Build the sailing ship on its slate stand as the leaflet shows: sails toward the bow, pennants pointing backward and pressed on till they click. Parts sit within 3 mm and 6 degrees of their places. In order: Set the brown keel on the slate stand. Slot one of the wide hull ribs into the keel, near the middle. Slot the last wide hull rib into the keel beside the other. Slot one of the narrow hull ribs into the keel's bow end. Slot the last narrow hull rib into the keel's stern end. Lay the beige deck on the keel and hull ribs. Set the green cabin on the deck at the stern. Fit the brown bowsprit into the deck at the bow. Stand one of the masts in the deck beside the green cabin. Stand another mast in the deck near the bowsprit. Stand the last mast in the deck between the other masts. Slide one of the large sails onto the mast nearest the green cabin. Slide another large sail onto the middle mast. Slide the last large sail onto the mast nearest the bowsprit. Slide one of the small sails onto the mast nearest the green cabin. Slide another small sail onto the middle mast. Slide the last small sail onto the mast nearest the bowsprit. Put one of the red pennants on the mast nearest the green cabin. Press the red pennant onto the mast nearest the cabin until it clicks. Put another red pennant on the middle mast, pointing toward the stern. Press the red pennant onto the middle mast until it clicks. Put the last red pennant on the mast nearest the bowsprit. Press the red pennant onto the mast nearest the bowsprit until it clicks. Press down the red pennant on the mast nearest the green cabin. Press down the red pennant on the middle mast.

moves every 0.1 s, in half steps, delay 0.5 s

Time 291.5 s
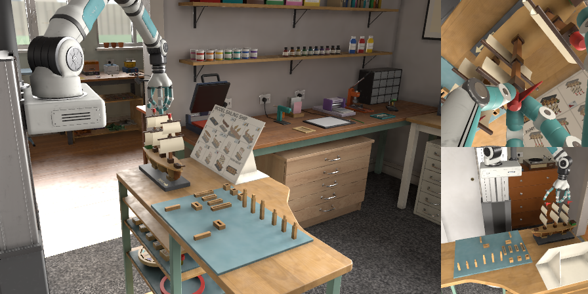C518 R439592671504600495590498543008t500488646i589471645m507510646r493511646l411471645e410468596

Rt500509495m495493496r504492496
Rt500503499m498498499r502498499
Rt500499500m501500500r500501500
Rm501500500
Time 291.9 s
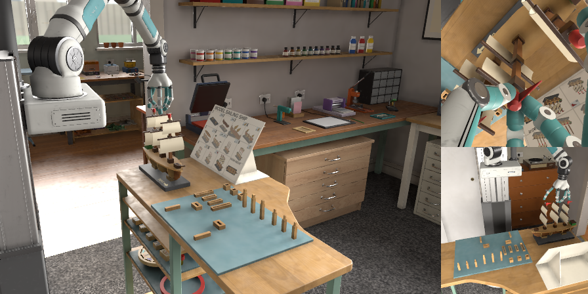C518 R439592671504600495591499540008t500488646i589471645m507510646r493511646l411471645e410468596

Rt500499499m501501499
Rr500501499
Rt500497500m502503500r498503500
Rt500493500i508498496m504506500r495506500l492497496
Rt500489500i513496492m506508500r493508500l487496492
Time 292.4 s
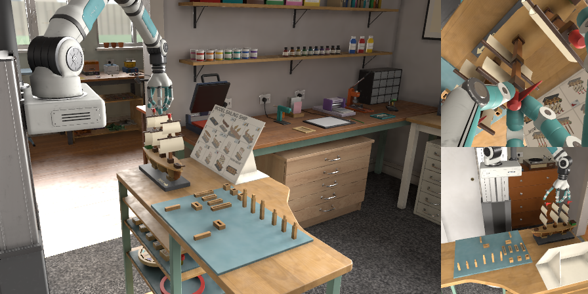C518 R439592671504600495591499540012t500486647i589471645m508511647r492512646l411471645e410468596

Rt500489500i513496492m507509500r492509500l487496492
Rt500489500i513496491m507510500r492510500l487496491
Rt500489500i510497493m507510501r492510501
Rt500489500i508497494m507510501r493510501l493498495
Rt500489500i506498495m507510500r493510500l494498496
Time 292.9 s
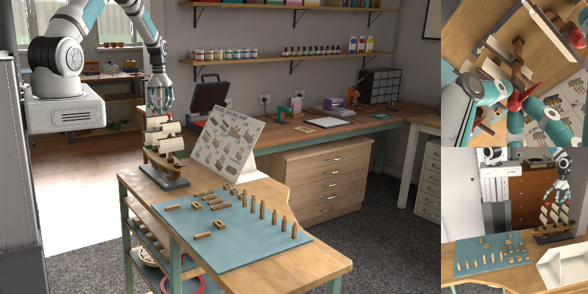C518 R439592671504600495591499540020t500482646i593470643m511514646r490516646l407470643e410469596

Rt500491500m506508500r495507500l495498496
Rr497504500
Rm502503500
Ri501500499
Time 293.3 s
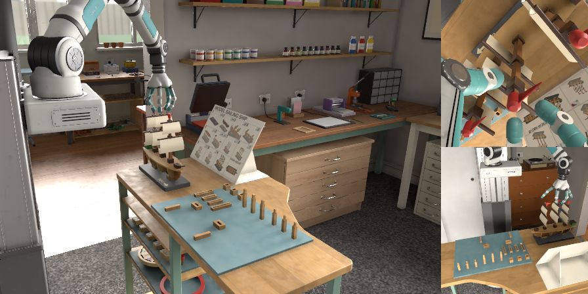C518 R439592671504600495591499540048t500468646i607465634m519525647r481527646l393465634e410468596

R498496496
R498486496
R498470498
R498448498
